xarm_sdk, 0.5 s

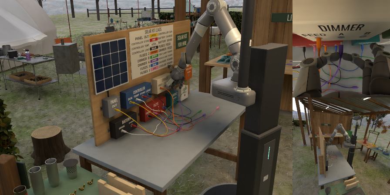R 629 82 216, 48 11 -87, 23 -97 0, 5, tips 0 -16 158, 30 95 176, 0 12 161, -30 94 176. Base. Camera -923 1364 851, 78 -53 -33, -57 -82 -4
arm.set_servo_cartesian([629.2, 82.5, 216.2, -179.9, -29.8, 13.0])
arm.set_gripper_position(31)
arm.move_thumb(0.0, -16.3, 158.3)
arm.move_index(30.3, 94.7, 176.3)
arm.move_middle(0.0, 12.5, 160.9)
arm.move_ring(-30.3, 94.1, 176.0)
base.move(0.0, 0.0, 0.0)

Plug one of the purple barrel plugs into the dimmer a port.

arm.set_servo_cartesian([631.3, 83.6, 217.1, -180.1, -30.0, 13.1])
arm.set_gripper_position(0)
arm.move_thumb(0.0, -9.3, 154.3)
arm.move_index(30.3, 93.0, 177.2)
arm.move_middle(0.0, 1.5, 154.9)
arm.move_ring(-30.3, 94.1, 177.0)
